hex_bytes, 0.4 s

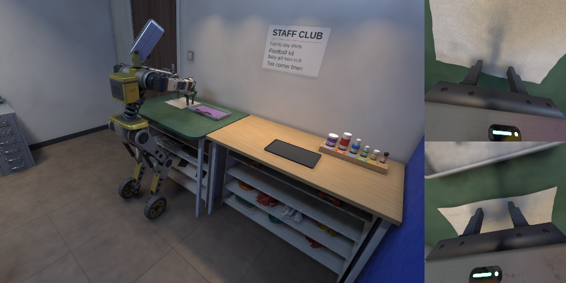R -163 628 1905, 0 100 0, -63 -1 -77, 54. L -318 627 2042, 0 100 1, -64 1 -77, 55. Base. Camera 1451, 3 47 88, 100 -6 0

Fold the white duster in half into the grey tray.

8027FE83D8008008008138037FF843800800800812800800800
